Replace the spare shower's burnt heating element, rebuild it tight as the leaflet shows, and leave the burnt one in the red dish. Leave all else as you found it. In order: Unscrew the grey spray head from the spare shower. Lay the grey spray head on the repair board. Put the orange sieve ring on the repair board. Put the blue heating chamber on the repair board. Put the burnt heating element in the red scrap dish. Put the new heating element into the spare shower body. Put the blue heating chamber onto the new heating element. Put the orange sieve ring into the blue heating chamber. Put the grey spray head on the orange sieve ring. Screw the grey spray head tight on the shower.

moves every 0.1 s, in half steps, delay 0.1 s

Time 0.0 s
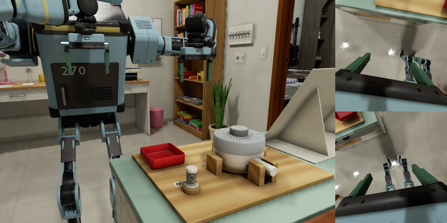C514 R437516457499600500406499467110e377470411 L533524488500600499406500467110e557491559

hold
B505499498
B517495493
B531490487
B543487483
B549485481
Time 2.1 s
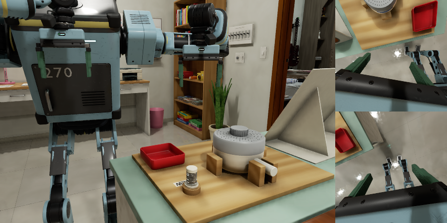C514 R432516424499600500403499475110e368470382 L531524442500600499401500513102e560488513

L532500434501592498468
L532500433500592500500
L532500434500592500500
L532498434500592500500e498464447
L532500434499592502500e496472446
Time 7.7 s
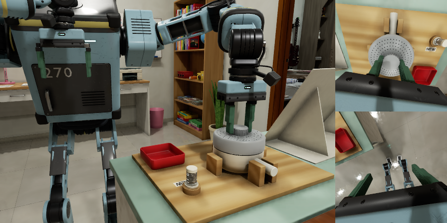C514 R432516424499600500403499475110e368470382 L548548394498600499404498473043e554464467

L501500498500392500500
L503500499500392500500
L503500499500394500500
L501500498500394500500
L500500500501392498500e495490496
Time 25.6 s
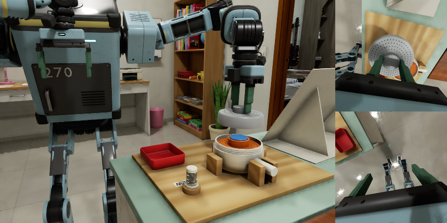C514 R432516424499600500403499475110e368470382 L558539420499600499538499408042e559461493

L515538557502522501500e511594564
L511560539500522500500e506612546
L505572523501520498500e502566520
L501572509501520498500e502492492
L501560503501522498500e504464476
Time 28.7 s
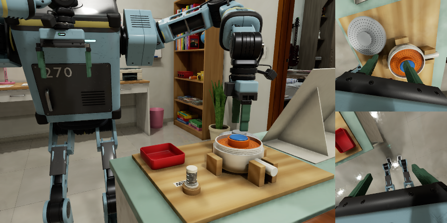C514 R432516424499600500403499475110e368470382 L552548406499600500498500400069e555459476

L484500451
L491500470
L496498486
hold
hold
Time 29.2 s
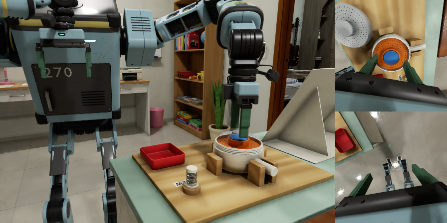C514 R432516424499600500403499475110e368470382 L548548394499600500498500400069e551458464

hold
hold
L500506500
L500514500
L502526501
L502534501
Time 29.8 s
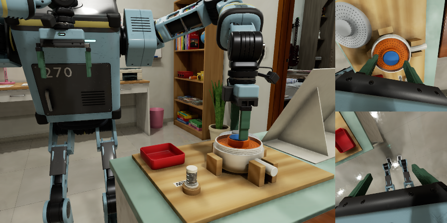C514 R432516424499600500403499475110e368470382 L548550394499600500498500400069e551459463

L500528500
L500518500
L500508500
hold
hold
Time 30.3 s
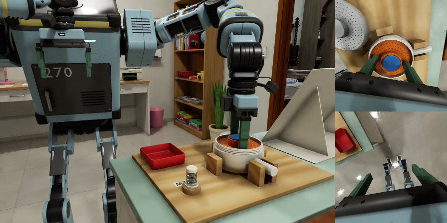C514 R432516424499600500403499475110e368470382 L548556394499600500498500400069e551461462

L500500500500500500460
L500500500500500500460
L500500500500500500460
L500500500500500500490
L500500500500500500490
L500500500500500500490
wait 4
L500480500
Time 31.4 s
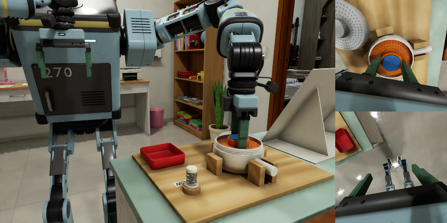C514 R432516424499600500403499475110e368470382 L548556394499600500498499400053e551461462

L500462500
L497460501
L496470505
L485484520
L471496539
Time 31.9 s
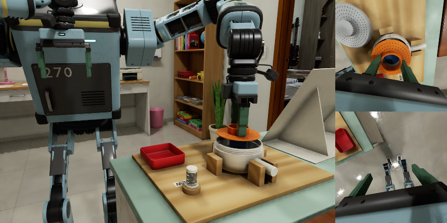C514 R432516424499600500403499475110e368470382 L547548395499600499498499400053e551458464

L458500552
L451500560
L450502564
L448502565
L448506565
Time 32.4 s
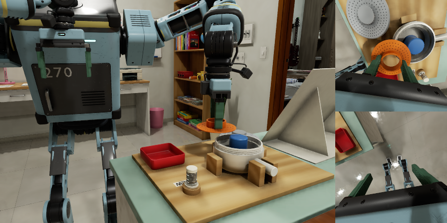C514 R432516424499600500403499475110e368470382 L535548411499600499498499400053e554455476

L453514563500500500500
L461534550
L472556535
L486570519
L496572507
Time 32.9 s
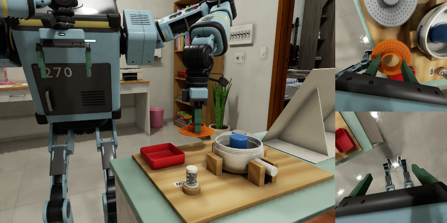C514 R432515424499600500403499475110e368470382 L525555425499600499498499400053e556456482

L502560501
L502546501
L500532500
L500520500
hold
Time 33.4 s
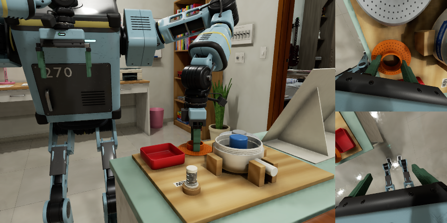C514 R432515424499600500403499475110e368470382 L525571425499600500498500400054e556462474

hold
hold
L500500500500500500500
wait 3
L500500500500500500516
hold
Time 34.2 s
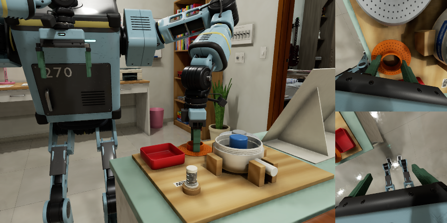C514 R432516424499600500403499475110e368470382 L525571425499600500498500400053e556462473

hold
hold
L500494500
L500474500
L503450497498500499492
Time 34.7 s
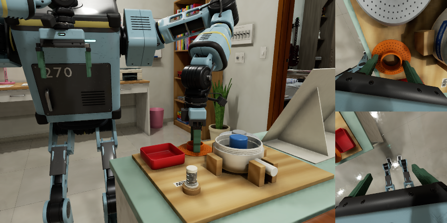C514 R432516424499600500403499475110e368470382 L525569425499600500498500400069e556462473

L508422488
L519412473
L539428450502500501500
L554454431
L561478421
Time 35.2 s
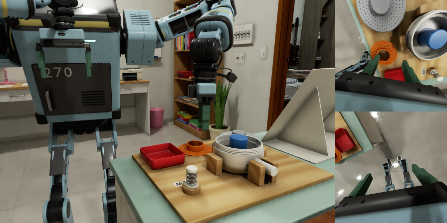C514 R432515424499600500403499475110e368470382 L530551419499600499498499400061e555455481

L561494421
L560498425
L552500435
L538500453
L522500471
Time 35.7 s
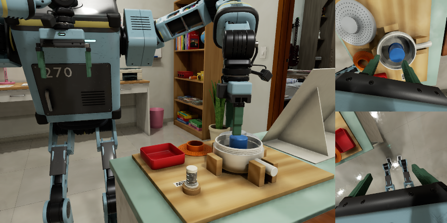C514 R432516424499600500403499475110e368470382 L546549397499600499498499400061e552457467

hold
L503500499
hold
hold
L500506500
L500514500
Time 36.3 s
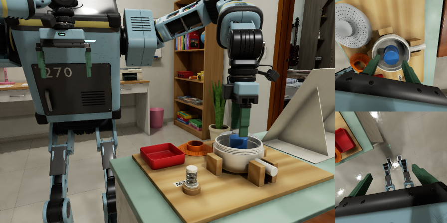C514 R432516424499600500403499475110e368470382 L548548394499600499498499400061e551458464

L500526500
L500534500
L502530501
L503520499
hold
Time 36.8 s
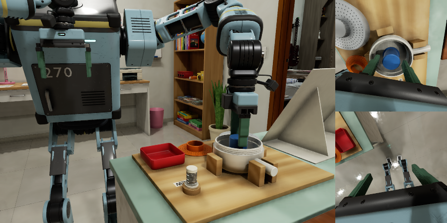C514 R432516424499600500403499475110e368470382 L548555394499600499498499400061e551461462

hold
L497500501500500500460
L499500502500500500460
L500500500500500500460
L500500500500500500460
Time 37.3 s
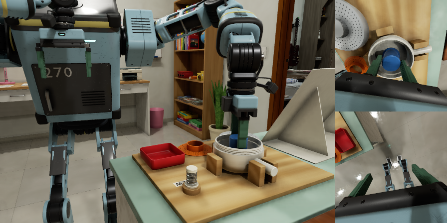C514 R432516424499600500403499475110e368470382 L548556394499600499498499400045e551461462

L500500500500500500490
L500500500500500500490
L500500500500500500490
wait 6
L500478500
L500454500
L498442499
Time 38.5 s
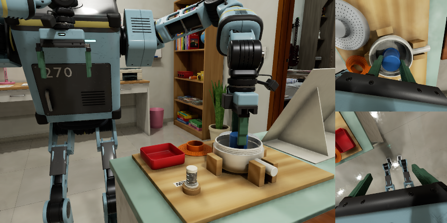C514 R432516424499600500403499475110e368470382 L548553394499600499498499400045e551460462

L492446498
L471466491
L444488484
L423496477
L410498473
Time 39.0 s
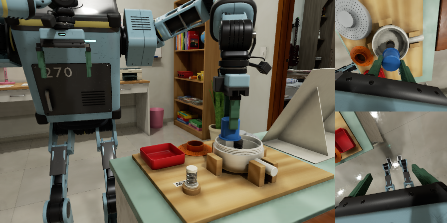C514 R432516424499600500403499475110e368470382 L540544392499600499498499400045e549454463

L406502472e478504457
L410508473e489524463
L427528479500500500500e496542465
L449550484e500550468
L473564491e504554476
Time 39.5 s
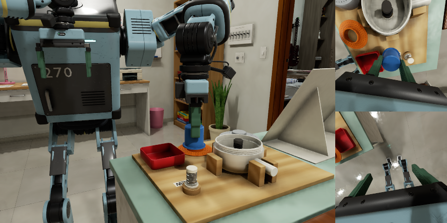C514 R432515424499600500403499475110e368470382 L516548386499600500498500400045e544457452

L492566498e502544482
L500560500e500532487
L500548500498500499500
L500532500
L500518500
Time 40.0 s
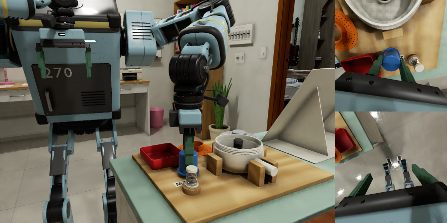C514 R432516424499600500403499475110e368470382 L514563385499600499498499400045e544468446

hold
hold
L500502500500500500517
hold
hold
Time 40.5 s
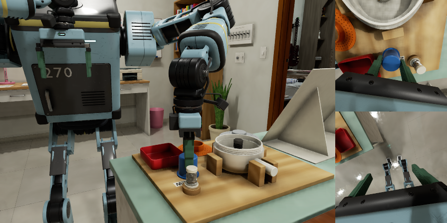C514 R432516424499600500403499475110e368470382 L514565385499600499498499400054e544469446

hold
L502496501
L502478501
L506456502500500500479
L530438510
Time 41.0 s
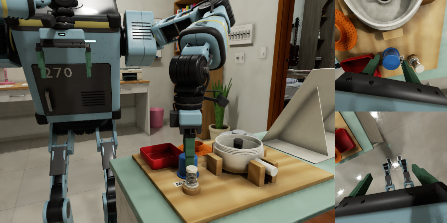C514 R432516424499600500403499475110e368470382 L514562385499600499498499400061e544468446

L560434517
L582456524
L596484529502500501500
L600498530
L592500527
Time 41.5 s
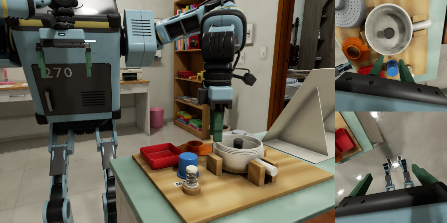C514 R432516424499600500403499475110e368470382 L535550391499600499498499400041e551464459

L567500519e517516531
L542500513
L521500507
hold
hold
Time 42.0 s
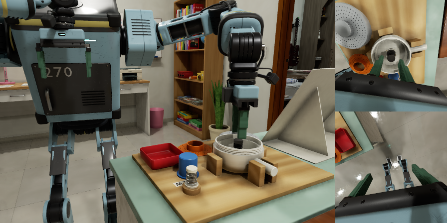C514 R432516424499600500403499475110e368470382 L548550394499600499498499400041e555467467

hold
L500508500
L500516500
L501526498
L499534497
L500530500
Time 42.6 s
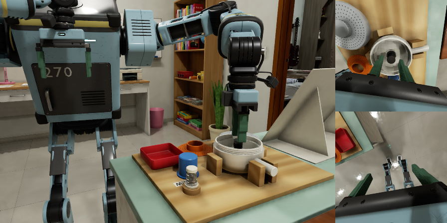C514 R432516424499600500403499475110e368470382 L548554394499600499498499400041e555469466

L500518500
L500508500
hold
L500500500502500501500
L500500500502500501460
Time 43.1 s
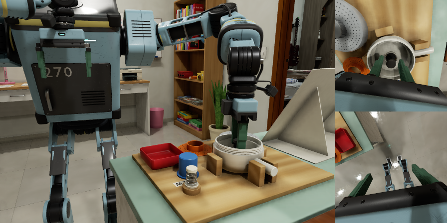C514 R432516424499600500403499475110e368470382 L548558394499600499498499400041e555470465

hold
hold
hold
hold
hold
L500476500
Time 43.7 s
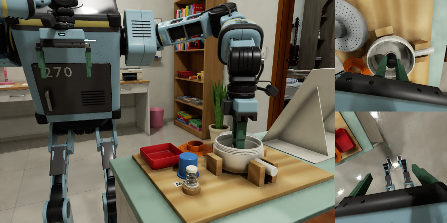C514 R432516424499600500403499475110e368470382 L548558394499600500498500400023e555470464

L497452501
L482436503
L464432507499500502500
L439452512500500513500
L421480517500500525500
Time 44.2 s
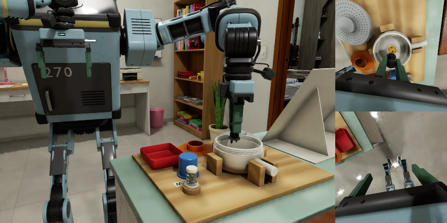C514 R432516424499600500403499475110e368470382 L544545395499600499498499400023e555465468

L412496518501500530500
L410500517501500530500e507516511
L410502517500500532500
L412510518500498532500
L412530518500500532500
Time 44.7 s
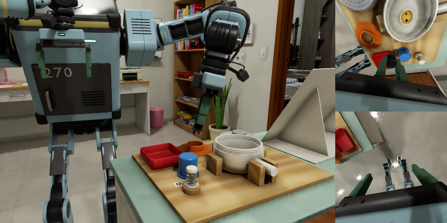C514 R432516424499600500403499475110e368470382 L521543400473596500498500400023e556467472

L414554519499500529500
L430566515499500529500
L448568511500500532500
L471558505500500532500
L487546502499500529500
